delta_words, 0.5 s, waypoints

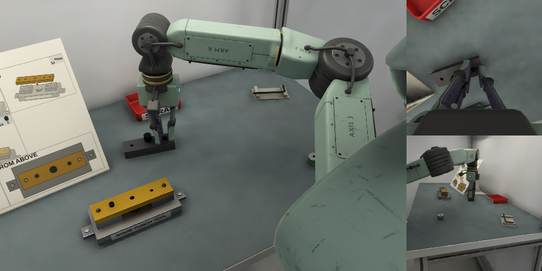R -104 546 670, 1 100 0, 100 -1 -7, 16. Base. Camera 587, -2 64 77, 100 2 0

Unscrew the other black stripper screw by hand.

R left 3 up 56 near 9 cw 9
